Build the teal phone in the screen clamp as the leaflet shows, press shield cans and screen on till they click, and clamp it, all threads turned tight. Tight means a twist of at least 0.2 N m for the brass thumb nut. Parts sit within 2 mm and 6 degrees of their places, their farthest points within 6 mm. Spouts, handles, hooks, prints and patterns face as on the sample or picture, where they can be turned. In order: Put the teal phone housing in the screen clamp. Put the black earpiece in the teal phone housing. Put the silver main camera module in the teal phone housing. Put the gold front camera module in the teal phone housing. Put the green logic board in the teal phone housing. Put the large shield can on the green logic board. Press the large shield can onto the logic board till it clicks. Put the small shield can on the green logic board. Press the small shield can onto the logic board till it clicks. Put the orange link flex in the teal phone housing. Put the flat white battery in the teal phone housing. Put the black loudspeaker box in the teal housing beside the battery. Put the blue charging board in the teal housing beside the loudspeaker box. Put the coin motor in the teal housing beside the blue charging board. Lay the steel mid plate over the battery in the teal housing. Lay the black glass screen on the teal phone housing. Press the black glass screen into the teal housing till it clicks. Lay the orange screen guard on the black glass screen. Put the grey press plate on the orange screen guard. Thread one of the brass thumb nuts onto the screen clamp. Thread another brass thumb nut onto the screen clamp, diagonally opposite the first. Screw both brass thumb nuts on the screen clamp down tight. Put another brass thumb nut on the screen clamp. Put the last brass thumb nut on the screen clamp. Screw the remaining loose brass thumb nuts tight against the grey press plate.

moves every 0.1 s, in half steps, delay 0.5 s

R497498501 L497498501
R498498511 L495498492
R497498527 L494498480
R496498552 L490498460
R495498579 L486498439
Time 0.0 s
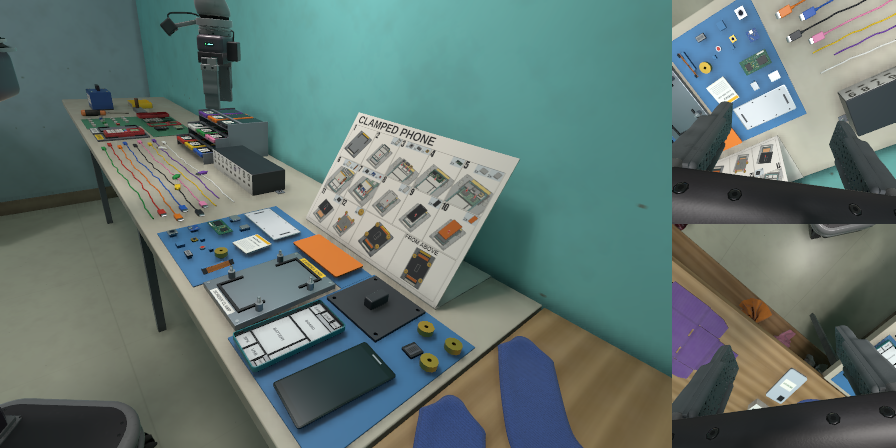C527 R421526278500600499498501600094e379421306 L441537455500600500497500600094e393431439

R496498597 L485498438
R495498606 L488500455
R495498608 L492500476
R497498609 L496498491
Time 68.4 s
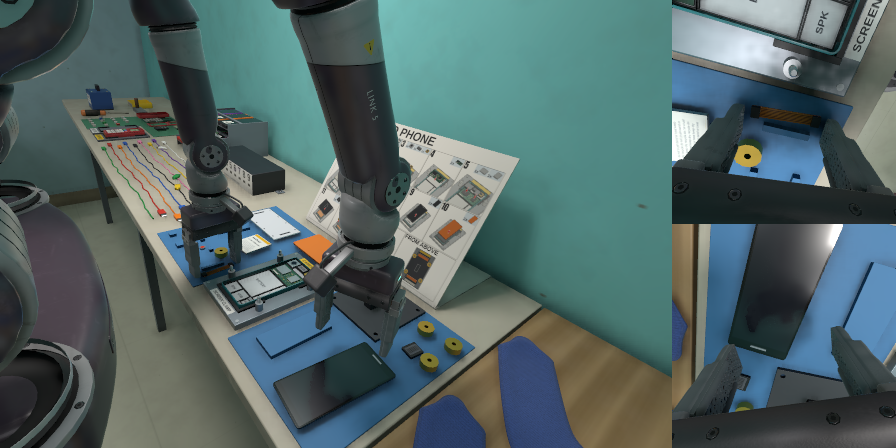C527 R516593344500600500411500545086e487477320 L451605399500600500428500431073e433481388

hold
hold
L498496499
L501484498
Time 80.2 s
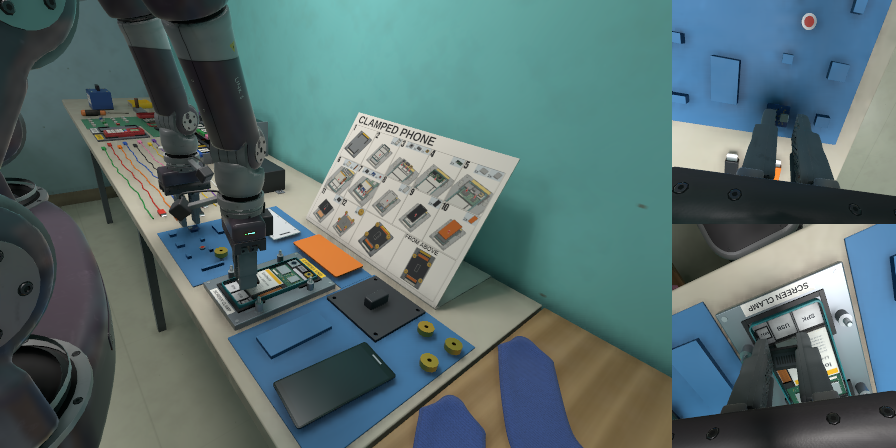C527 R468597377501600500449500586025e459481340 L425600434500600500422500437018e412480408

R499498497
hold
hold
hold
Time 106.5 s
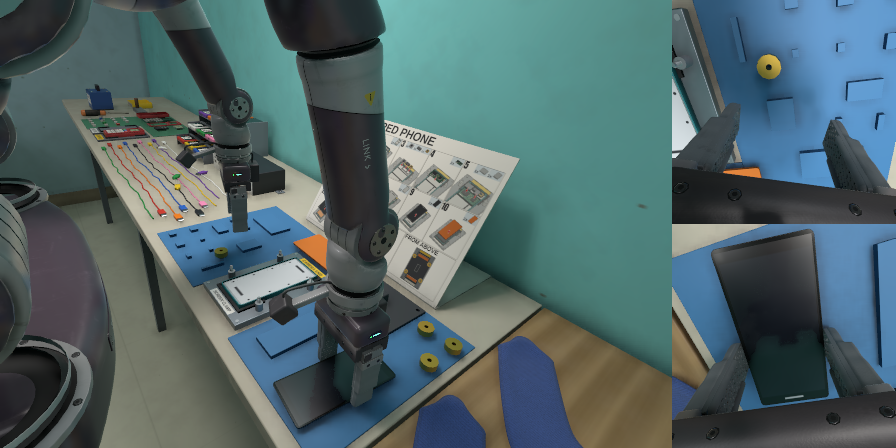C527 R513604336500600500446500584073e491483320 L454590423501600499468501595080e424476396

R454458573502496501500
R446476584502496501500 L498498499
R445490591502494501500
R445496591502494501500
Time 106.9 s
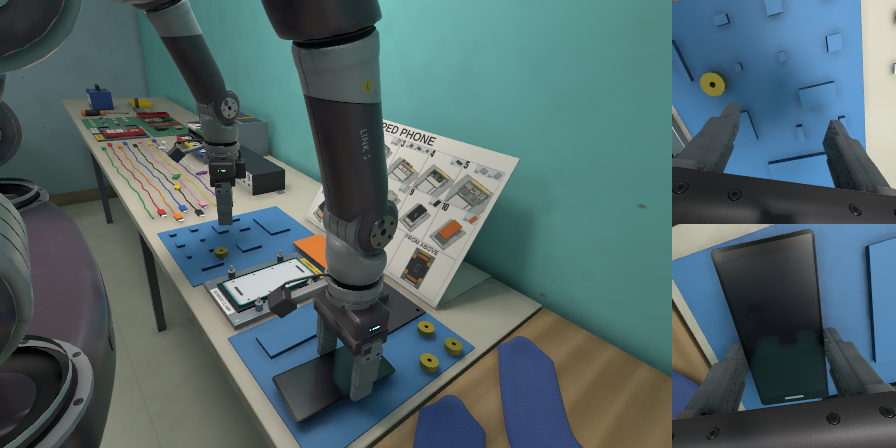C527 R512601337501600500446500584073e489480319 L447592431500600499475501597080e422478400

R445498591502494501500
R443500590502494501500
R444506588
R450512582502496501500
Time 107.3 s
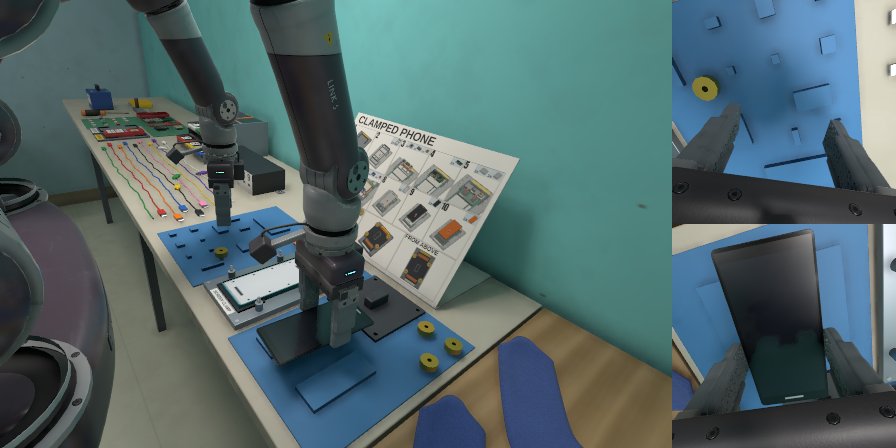C527 R502592354501600500443501582073e477476327 L447593432500600500476500597080e422478401

R460520567502496501500
R469526549503496502500
R480530528
R490530512
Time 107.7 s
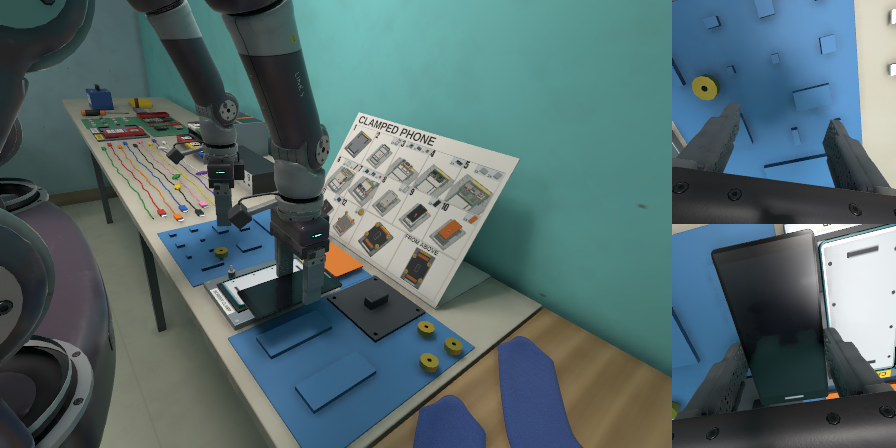C527 R491592374501600499440501580073e470481337 L447593432500600500476500597080e422478401

R497518505
hold
hold
R499498497
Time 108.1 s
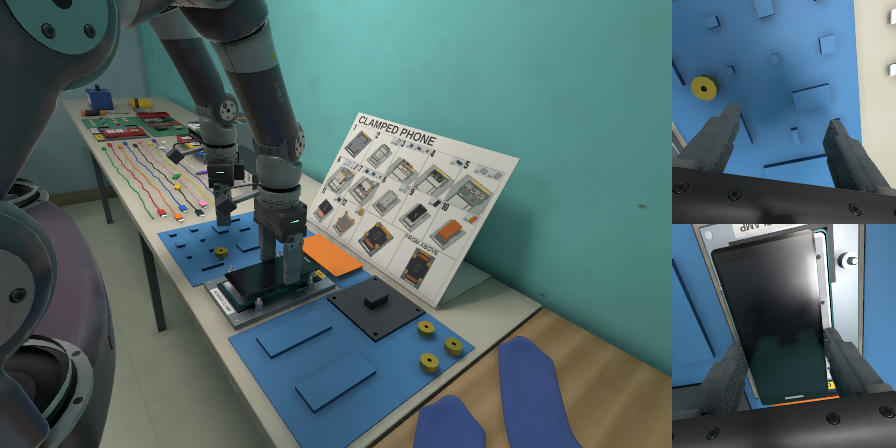C527 R483597387501600500438500578073e467488345 L447593432500600500476500597080e422478401

hold
hold
hold
hold
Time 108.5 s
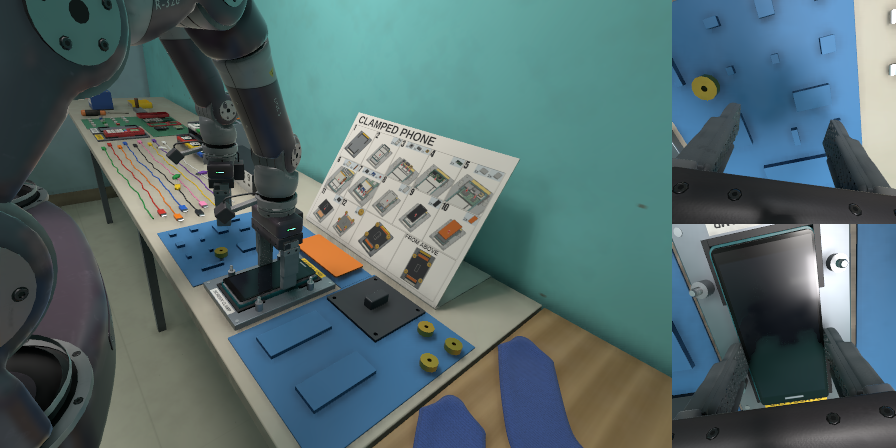C527 R483600388500600501438500578073e467490346 L446593432500600500476500597080e422478401

R500498496 L500496496
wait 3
R499500497
R499504497
hold
R499500497500500500510
R499498497500500500505
hold
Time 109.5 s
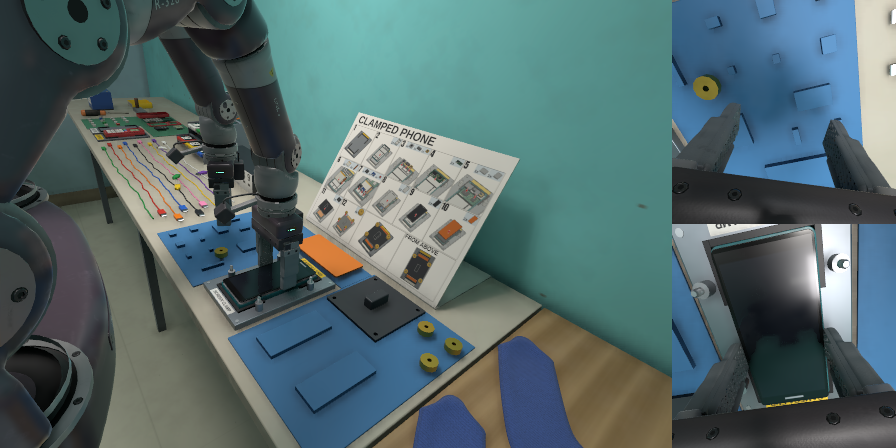C527 R483600388500600501438500578073e468490346 L447593432500600500476500597080e422478400

hold
hold
R498492496
R494488494
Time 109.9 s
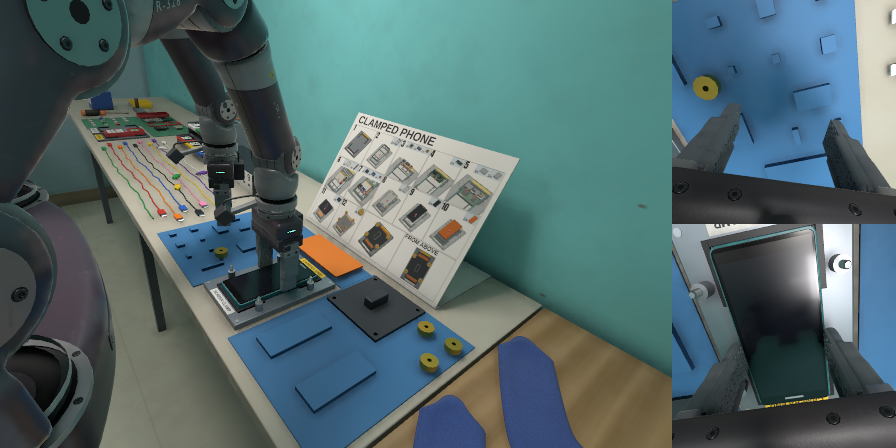C527 R483601388500600500438500578083e468490346 L447593432500600500476500597080e422478400

R490490489
R487496487
hold
L501498498
R499498497
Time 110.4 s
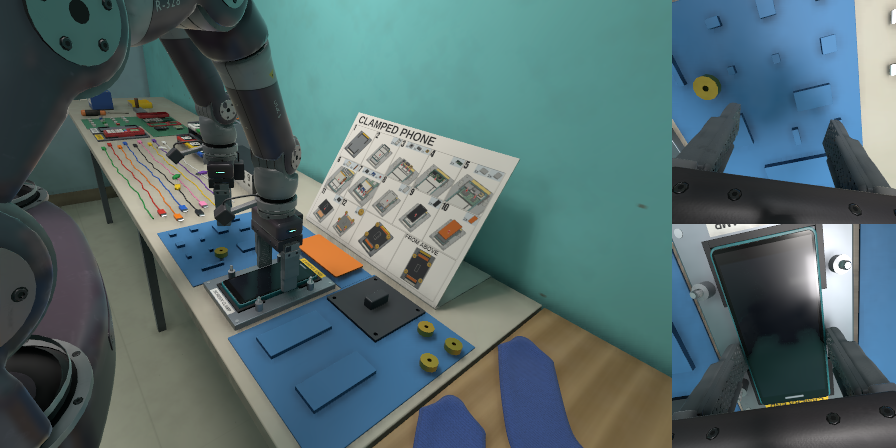C527 R482600388500600500438500578078e467489346 L447593432500600500476500597080e422478400

R499498497500500500460
R499498497500500500460
R499498497500500500460
R499498497500500500462
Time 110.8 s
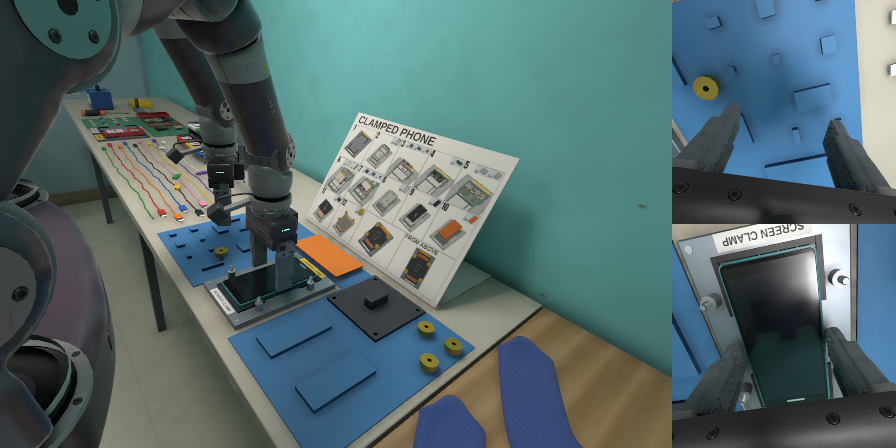C527 R480600386500600500438500578078e466488345 L447593432500600500476500597080e422478401

hold
hold
R499504497
R499512497
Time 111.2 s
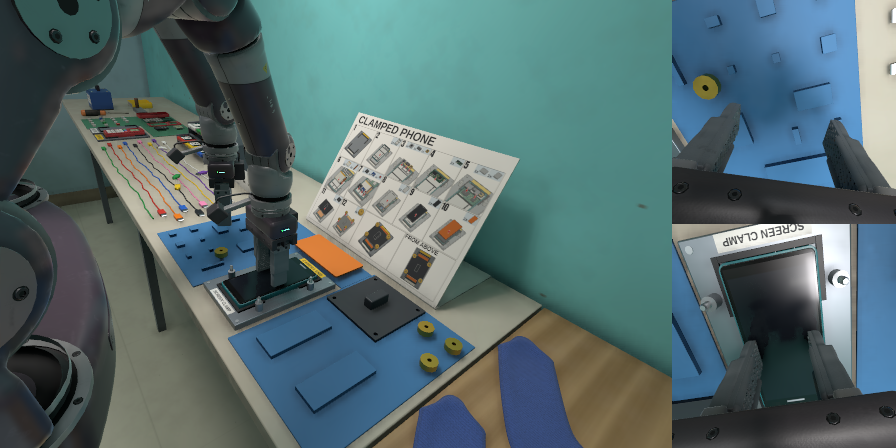C527 R480600386500600500438500578038e466488345 L447593432500600500476500597080e422478401

R498516499
R499518497 L499498497
R499522497
R499522497
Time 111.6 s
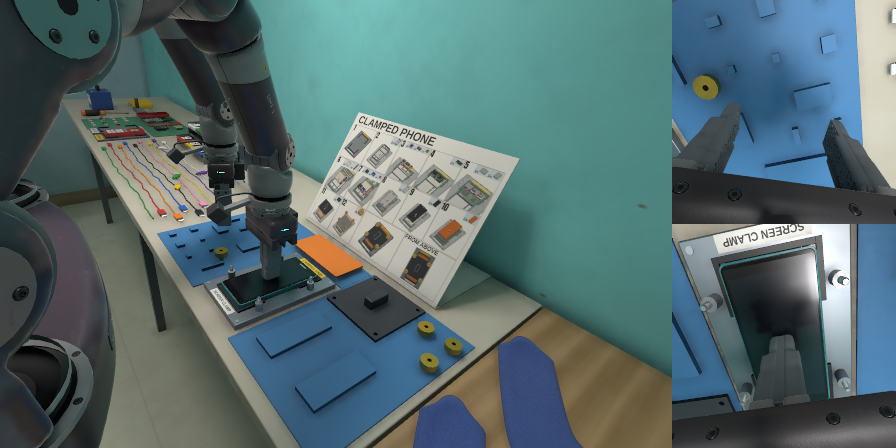C527 R480600386500600500438500578000e466488345 L447593432500600500476500597080e422478401

hold
hold
R499508497 L510488499500492500500
R501496498 L522480495500480500504
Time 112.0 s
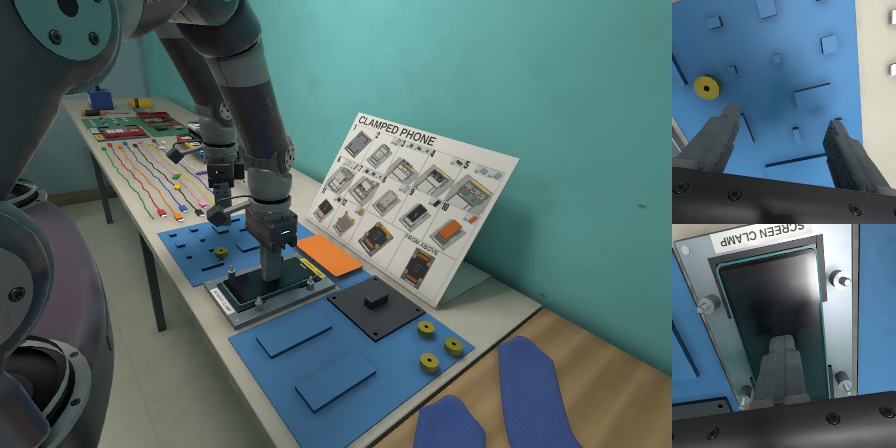C527 R480601386501600501438500578000e466489346 L447593432500600500476500597080e422478401

R509482496 L540478490500460500500
R523468493 L556482483500442500500
R555466485 L565488480500432500500
R586472481500500500530 L569494480500430500500
R601484479 L569498480500430500500
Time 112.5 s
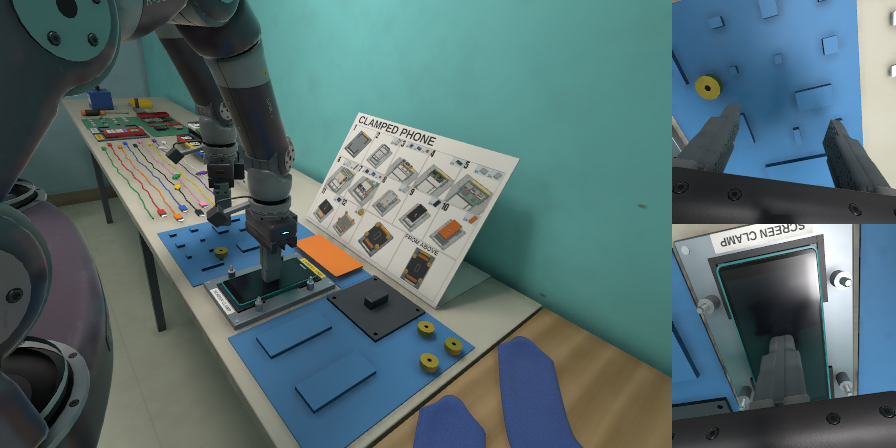C527 R480601386500600500438500578000e466489346 L448591432500600500471500596080e422477399

R608492479 L568500482501428498500
R609496477 L568500482501428498500
R608500476 L568498482501428498500
R596504480 L568498482501430498500
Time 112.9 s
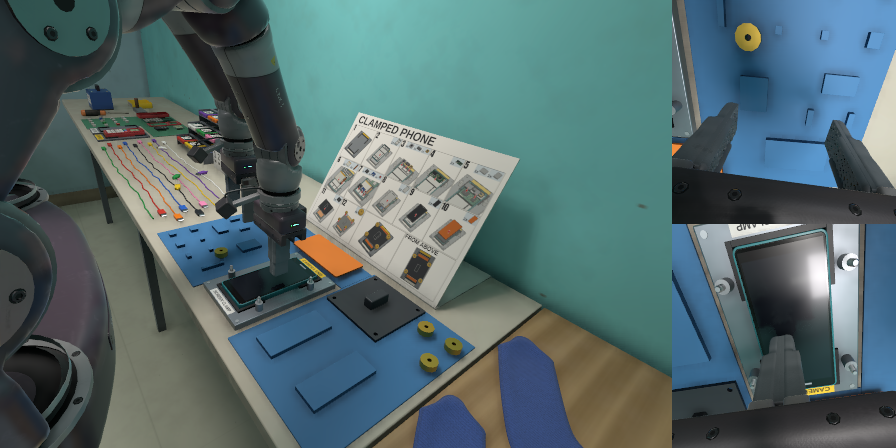C527 R486596385500600500438500578000e469486343 L458589429500600500439500579084e427478397

R580508482 L568498482499430497500
R557514489 L567500483499428497500
R536516492 L566502482501428498500
R517510496 L560510484500434500500
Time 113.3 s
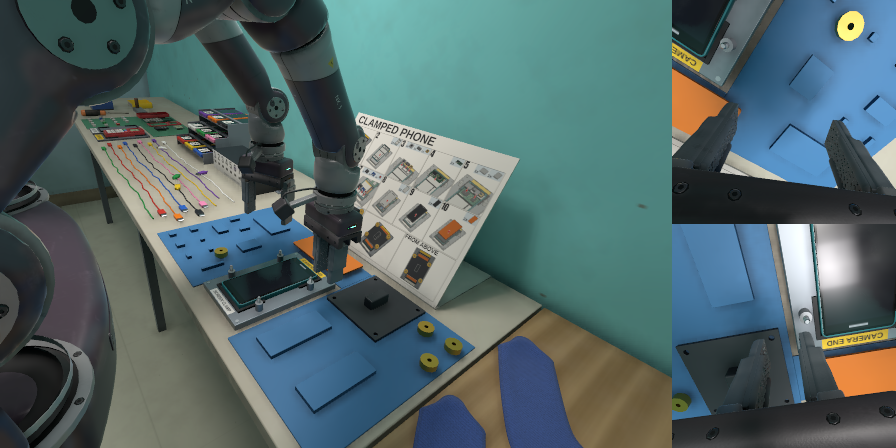C527 R512594380500600500438500578030e485489338 L476589425500600501405499530084e437483394

R504502498 L555520485499442497500
L542530489499456497500
L529536492501468498500
L515538495501482498500
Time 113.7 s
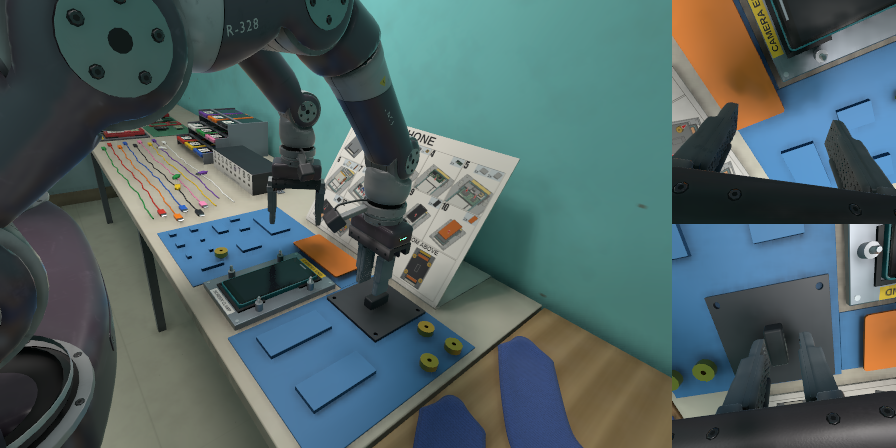C527 R527596377500600500438500579030e491493337 L489589422500600500401500484084e443487392

L506534499501492498500
L501520498
L498506499
hold
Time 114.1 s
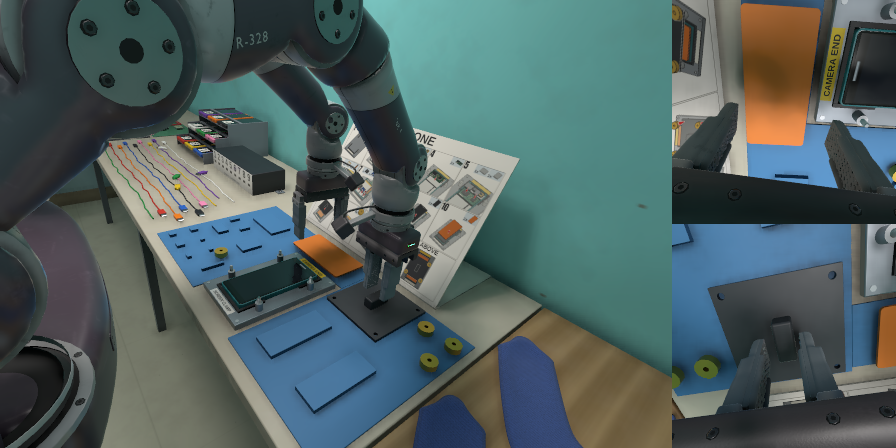C527 R529597376500600500438500578030e493495337 L502594418500600500419500442084e451498391

hold
hold
hold
hold
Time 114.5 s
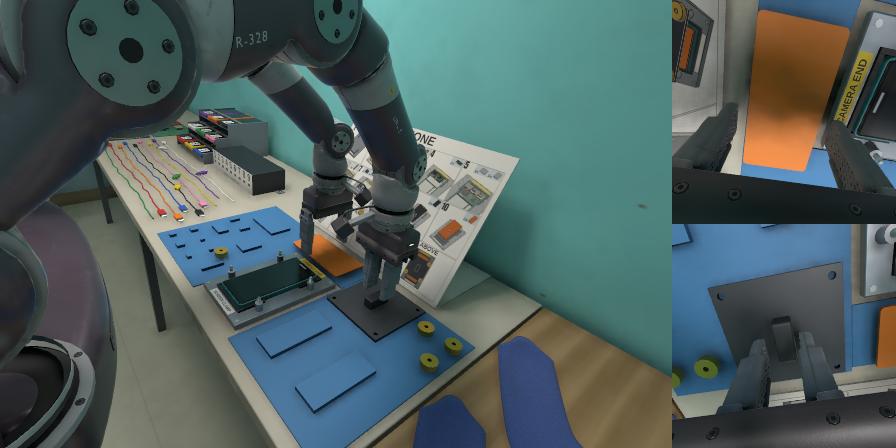C527 R529597376500600500438500578030e493495337 L503600418500600501423501436084e453501392

L497498501
R497498501
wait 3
L498504499
L498512499
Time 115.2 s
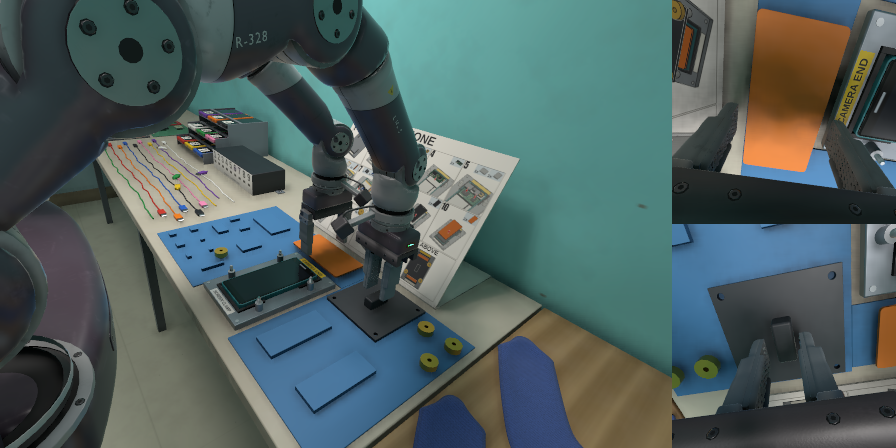C527 R529597376500600500438500579030e493495337 L503600418500600501423501437084e453501392

L498514499
L498512499
L498506499
L498500499500500500484
L498498499
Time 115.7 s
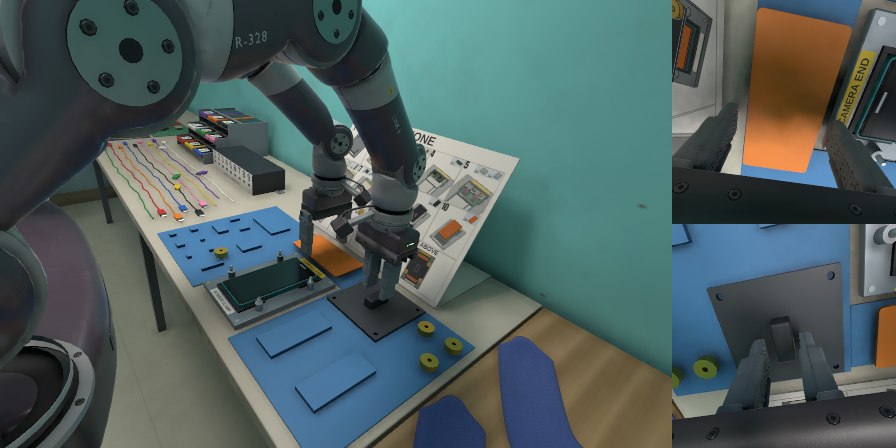C527 R529597376500600500438500578030e493495337 L503601418500600501423501437084e453502392

hold
hold
L498496499
L498484496500502500494
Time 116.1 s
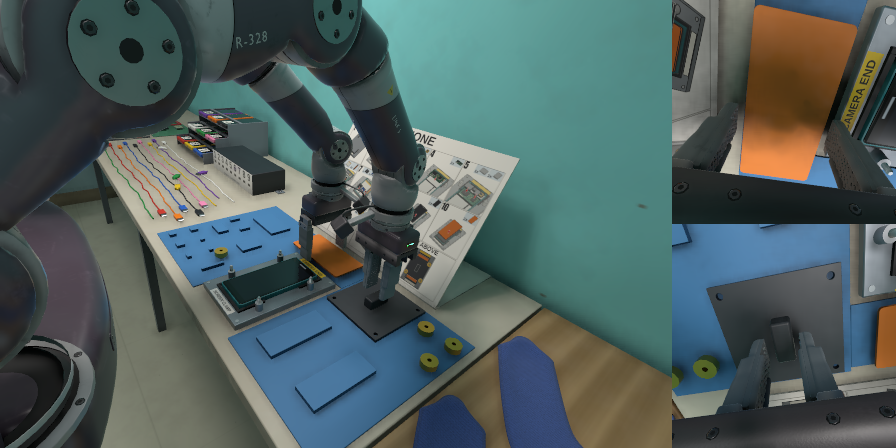C527 R529597376500600500438500578030e492495337 L503603418500600501423500437084e454503392

L495468492500508500500
L484454480500528500500
L474452467500550500500
L467464458500564500500
L463482453499572502500
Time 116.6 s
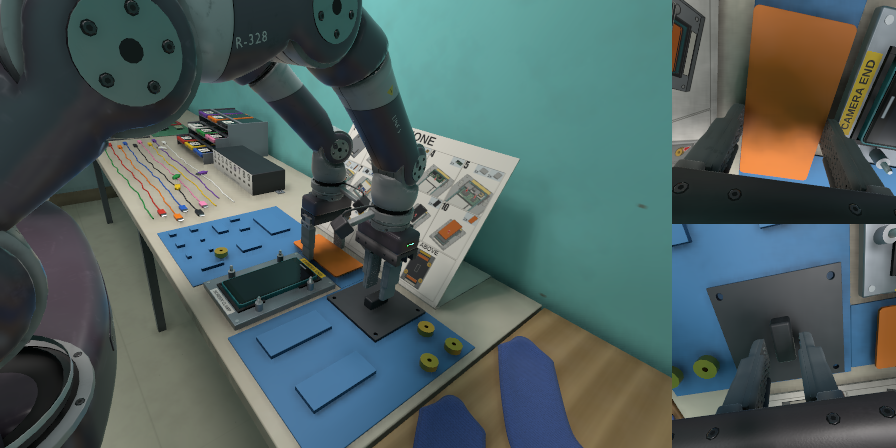C527 R529597376500600500438500578030e493495337 L503602418500600501422500437073e453503392

L464492451499574502500
L463496450499576502500
L463498450499576502500
L463500450499574502500
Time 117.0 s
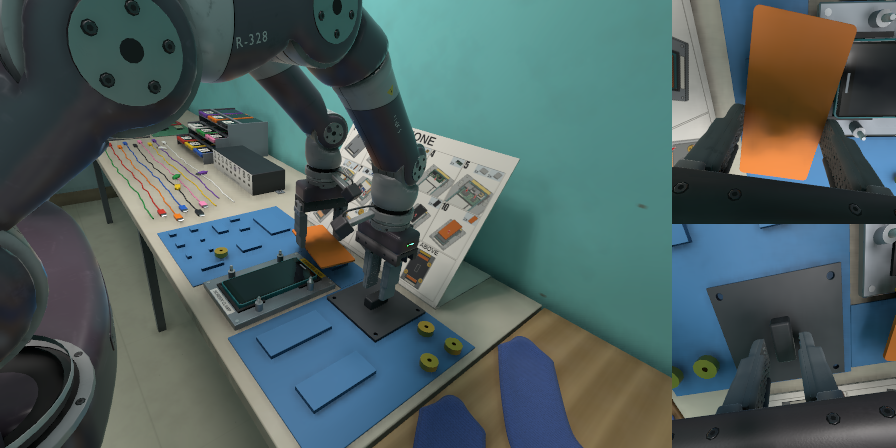C527 R529597376500600500438500579030e493495337 L499594412501600501406501465073e449492388

L464502451499572502500
L465506454500570500500
L470512462500560500500
L477516469499546502500
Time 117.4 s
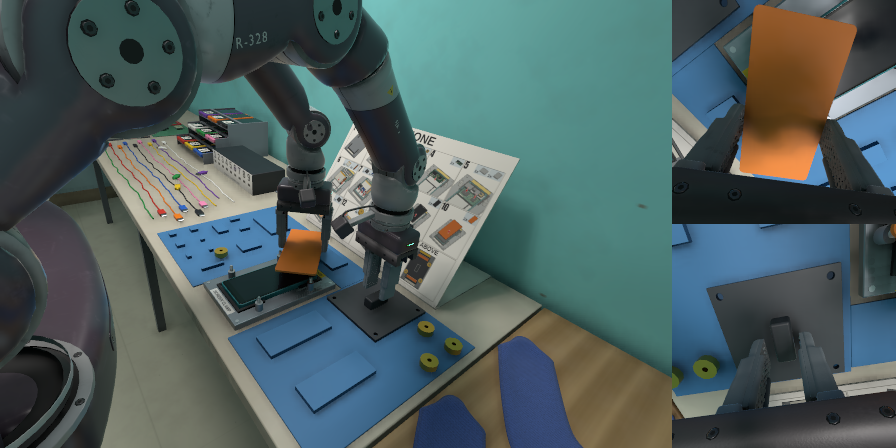C527 R529597376500600500438500578030e493495337 L491593402500600501402500521073e445486382

L485520479499530502500
L490524489500518500500
L493516496
L497504498498502499500
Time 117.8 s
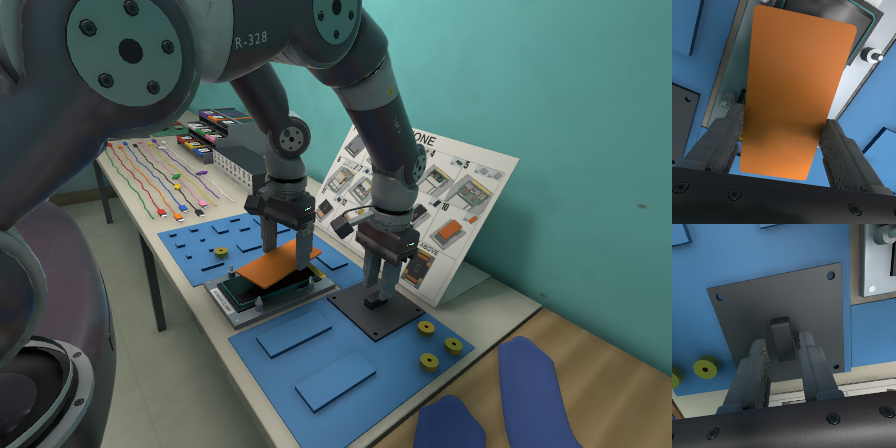C527 R529597376500600500438500578030e493495337 L484595392501600501425500566073e443482377

hold
L498498499500500500500
hold
hold
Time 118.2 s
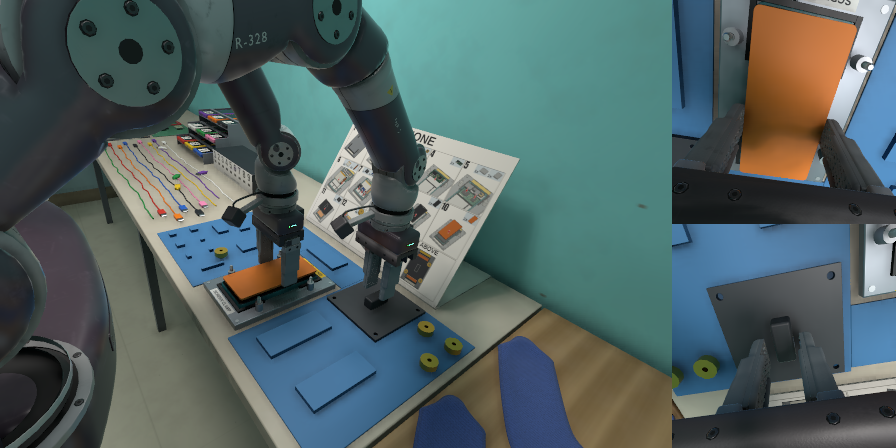C527 R529597376500600500438500578030e493495337 L482599389500600501437500577073e444484377

L498500499
L498504499
hold
L498500499500500500510
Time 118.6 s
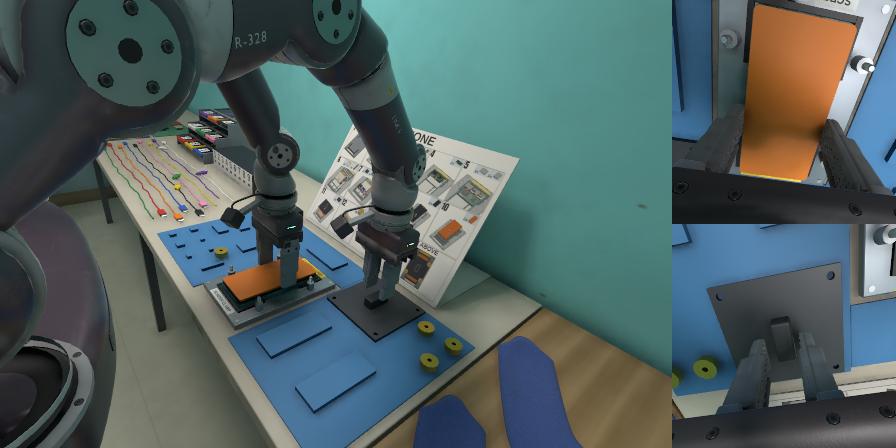C527 R529597376500600500438500578030e493495337 L482599389500600500437500578073e444484377

L498498499500500500509
hold
hold
L497496501
L496482502
